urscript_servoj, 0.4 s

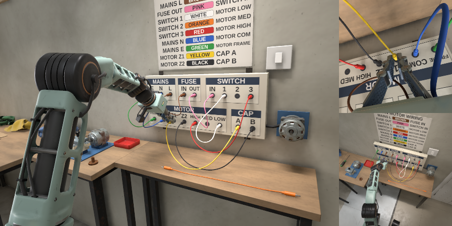R joints -5 19 15 86 -37 32 43, 718 133 157, 76 -2 -64, 2 100 0, 11. Torso joints 89. Base. Camera -86 -352 412, 83 50 -23, 50 -86 -6
servoj([-0.0801, 0.3324, 0.2644, 1.5072, -0.6523, 0.5525, 0.7456])
rq_move(235)
set_torso([0.089])
set_base([0.000, 0.000, 0.0000])

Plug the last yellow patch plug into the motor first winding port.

servoj([-0.0861, 0.3655, 0.2530, 1.4743, -0.6691, 0.5326, 0.7557])
rq_move(255)
